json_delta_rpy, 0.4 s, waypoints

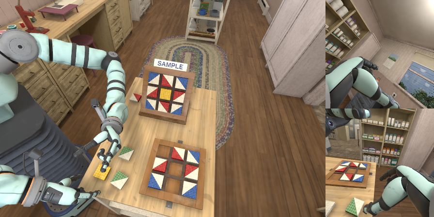R 512 144 184, -9 58 -81, 99 17 1, 45, tips 13 0 105, 13 79 105, 6 36 62. L 537 190 332, 22 -97 14, -92 -25 -29, 61, tips 13 10 103, 13 -89 104, 5 -37 63. Base. Camera 752 195 705, -42 48 -77, 73 69 3

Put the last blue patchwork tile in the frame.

{"right": {"position": {"x": 0.1, "y": 0.0, "z": -0.1}, "thumb": {"thumb_x": 0.3, "thumb_y": 0.8, "thumb_z": 0.0}, "index": {"index_x": 0.1, "index_y": 0.4, "index_z": 0.0}, "middle": {"middle_x": 0.0, "middle_y": 0.0, "middle_z": 0.1}}, "left": {"position": {"x": -25.6, "y": 108.2, "z": -75.2}, "rotation": {"roll": 15.1, "pitch": 12.2, "yaw": 18.4}, "grip": 0.76, "thumb": {"thumb_x": -0.1, "thumb_y": -0.2, "thumb_z": 0.1}, "index": {"index_x": 0.4, "index_y": 0.0, "index_z": 0.4}, "middle": {"middle_x": 0.0, "middle_y": 0.0, "middle_z": -0.2}}, "base": {"forward": 0.1, "left": 0.2, "turn_left": 0.0}}
